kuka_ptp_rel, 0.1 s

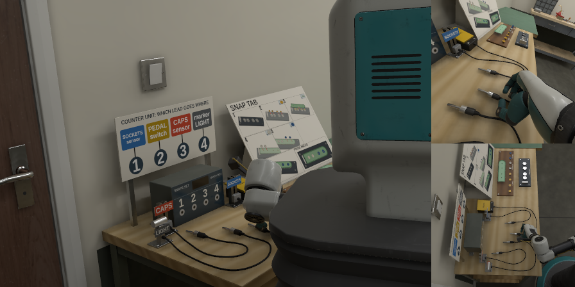R joints -10 12 103 -31 -91 122, 325 -418 16, 35 -15 -93, -39 -92 0, 5, tips 17 32 106, 18 62 107, 6 43 74, -10 40 66, -22 39 60. Torso joints 399. Base. Camera -61 731 540, 39 -89 -24, -92 -39 -7

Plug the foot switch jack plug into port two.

PTP_REL {A1 0.11, A2 -0.11, A3 -1.10, A4 -0.12, A5 0.87, A6 0.48}
